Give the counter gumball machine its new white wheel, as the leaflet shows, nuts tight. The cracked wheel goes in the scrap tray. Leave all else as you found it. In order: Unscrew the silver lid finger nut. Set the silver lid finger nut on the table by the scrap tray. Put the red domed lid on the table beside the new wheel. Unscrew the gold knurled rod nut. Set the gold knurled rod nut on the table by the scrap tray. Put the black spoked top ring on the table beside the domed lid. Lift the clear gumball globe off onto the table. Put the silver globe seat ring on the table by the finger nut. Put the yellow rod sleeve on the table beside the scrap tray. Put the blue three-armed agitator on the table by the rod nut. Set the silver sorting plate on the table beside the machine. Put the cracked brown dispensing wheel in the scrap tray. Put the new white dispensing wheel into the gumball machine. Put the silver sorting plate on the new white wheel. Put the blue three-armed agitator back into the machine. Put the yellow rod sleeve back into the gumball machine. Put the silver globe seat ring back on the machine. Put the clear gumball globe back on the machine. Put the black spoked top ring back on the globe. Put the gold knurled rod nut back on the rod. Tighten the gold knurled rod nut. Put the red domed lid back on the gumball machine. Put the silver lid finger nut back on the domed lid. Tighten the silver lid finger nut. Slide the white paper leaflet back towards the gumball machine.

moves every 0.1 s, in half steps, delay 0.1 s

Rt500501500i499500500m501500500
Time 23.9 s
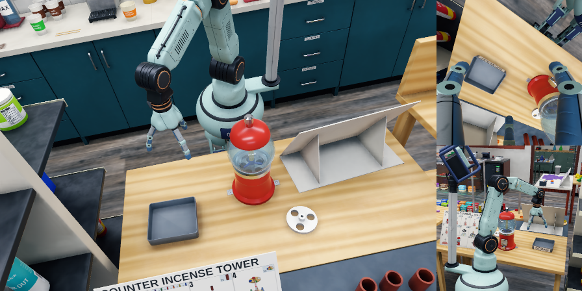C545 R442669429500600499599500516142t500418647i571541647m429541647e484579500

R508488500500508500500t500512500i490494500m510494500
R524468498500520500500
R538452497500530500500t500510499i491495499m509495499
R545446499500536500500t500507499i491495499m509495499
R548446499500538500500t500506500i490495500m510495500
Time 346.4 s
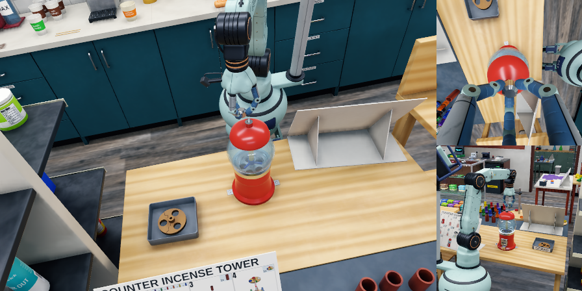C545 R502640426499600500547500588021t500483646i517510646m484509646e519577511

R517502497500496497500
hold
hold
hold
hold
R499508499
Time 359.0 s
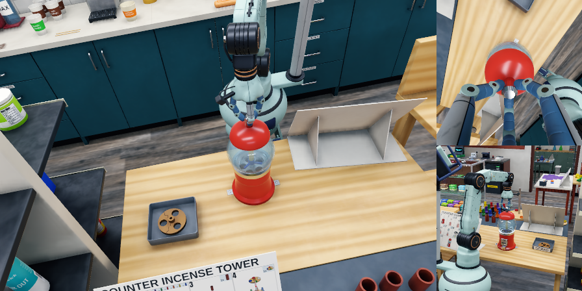C545 R504647425500600500491500600020t500482646i515509646m483509646e520577510

hold
Rt500509496i487494494m512493494
R500502500500498500500t500499500i499500500m501500500
Rt500498500i502501500m498501500
R500502500500490500500t500496500i503502500m497502500
R500502500500452500500t500492500i508505500m493504500
R500500500500412500500t500492500i508505500m493504500
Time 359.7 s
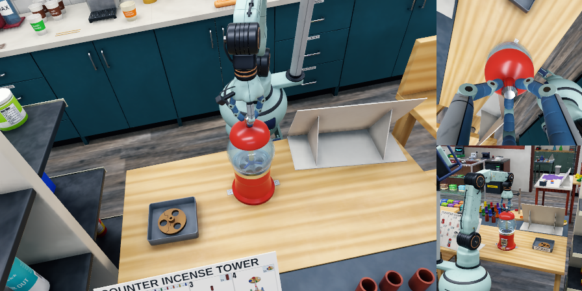C545 R504647425500600500484500599028t500478646i518511647m480511646e520577510

R500498500501394499500t500495500i505503500m496503500
R500500500501390499500
R500500500499392499500
R500500500499390499500
R500500500501392499500
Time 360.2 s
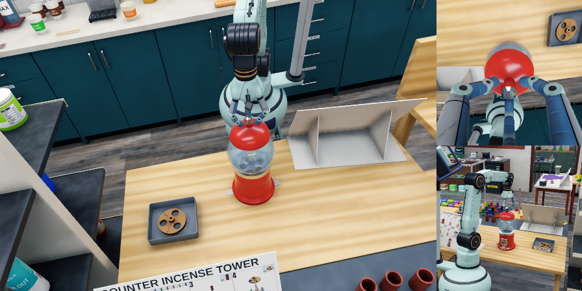C545 R504647425500600500409500541041t500472646i525514647m475514646e520577510

R500500500501392499500
R500500500499390499500
R500498500499388499500
R500500500501392499500
R500500500501390499500
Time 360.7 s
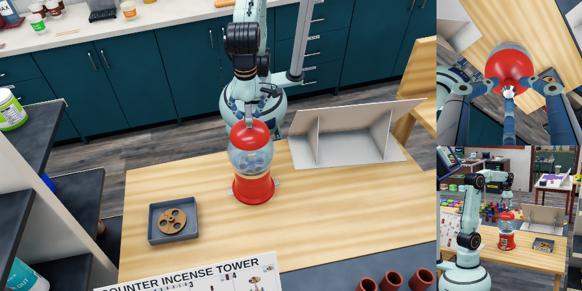C545 R504647425500600500417500444041t500472646i525514647m475514646e520577511

R500500500500390500500
R500500500500392500500
R500500500501390499500
R500500500500390497500
R500500500499390499500
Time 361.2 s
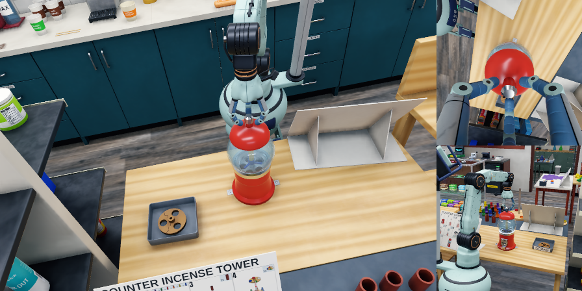C545 R504647425500600500505500400041t500472646i525514647m475514646e520577510

R500500500500392500500
R500500500500390500500
R500500500501390499500
R500498500500390500500
R500500500500392500500
